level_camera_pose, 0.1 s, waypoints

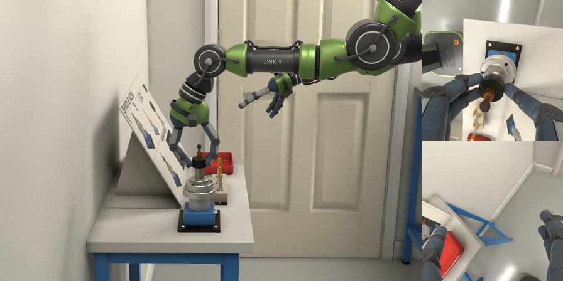R 152 488 2017, -62 74 27, 67 32 67, 126, tips 0 -75 146, 12 74 147, -12 74 147. L -28 468 1425, 18 98 0, -98 18 -2, 28, tips 0 24 145, 12 -22 146, -12 -22 146. Base. Camera 626, 0 28 96, 100 0 0
R538622754438574527567532567126t500500500i500500500m500500500 L493617606518598500402518498028t500500500i500500500m500500500 B500500500

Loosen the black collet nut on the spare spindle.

L493617606518598501402518495008t500483494i500514496m500514496 B500499500
